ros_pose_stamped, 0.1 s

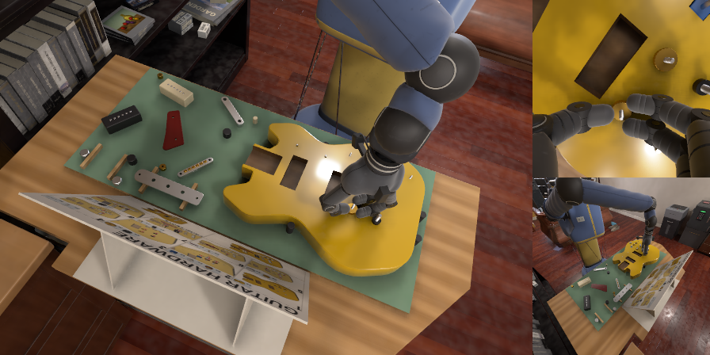R 747 243 59, 0 0 -100, -72 69 0, 11, tips 0 -19 159, 15 15 161, -15 12 161. Base. Camera 1154 244 716, -47 -24 -85, -56 82 8
pose: {position: {x: 0.7470, y: 0.2431, z: 0.0587}, orientation: {x: -0.392, y: 0.920, z: 0.000, w: 0.001}}
gripper: {position: 0.0107}
thumb: {thumb_x: 0.0000, thumb_y: -0.0194, thumb_z: 0.1591}
index: {index_x: 0.0152, index_y: 0.0152, index_z: 0.1613}
middle: {middle_x: -0.0152, middle_y: 0.0124, middle_z: 0.1607}
base: {forward: 0.0000, left: 0.0000, turn_left: 0.000}

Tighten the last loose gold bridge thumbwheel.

pose: {position: {x: 0.7461, y: 0.2416, z: 0.0585}, orientation: {x: -0.404, y: 0.915, z: -0.004, w: 0.002}}
gripper: {position: 0.0139}
thumb: {thumb_x: 0.0000, thumb_y: -0.0214, thumb_z: 0.1591}
index: {index_x: 0.0152, index_y: 0.0172, index_z: 0.1613}
middle: {middle_x: -0.0152, middle_y: 0.0144, middle_z: 0.1607}
